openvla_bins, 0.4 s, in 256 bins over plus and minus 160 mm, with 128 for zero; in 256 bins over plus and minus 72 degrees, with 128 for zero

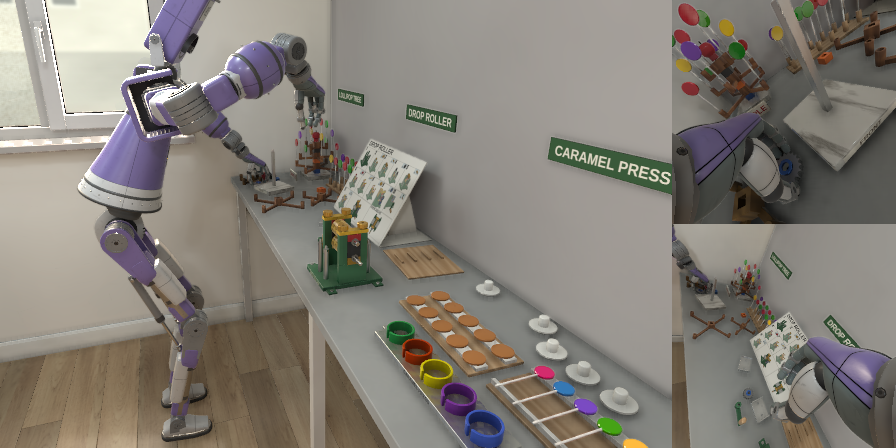R -78 -283 1327, 0 94 35, 50 -30 81, 35, tips 15 22 124, 23 71 125, 6 72 125, -10 40 66. L -353 -192 2161, -1 94 35, -91 14 -38, 45, tips 15 -17 124, 24 -77 126, 6 -77 126, -10 -40 66. Base. Camera 592, 1 -94 -35

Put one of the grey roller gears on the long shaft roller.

128 128 128 128 128 128 91 128 128 128 128 128 128 128 128 128 128 128 128 128 128 128 128 128 128 103 128 129 128 128 130 128 128 133 128 128 128 128 128 128 128
